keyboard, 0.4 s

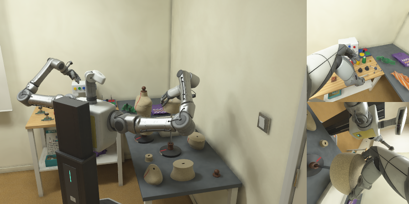R 126 605 1659, -3 80 60, -98 8 -16, 104, tips 8 -19 129, 25 115 134, 7 112 135, -11 109 131. L -616 580 2122, 55 82 12, 21 0 -98, 59, tips 12 -13 134, 25 -89 136, 7 -88 135, -11 -43 71. Base. Camera 985, 0 34 94, 100 0 0

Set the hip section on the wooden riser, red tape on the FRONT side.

R> d1 f97 x2
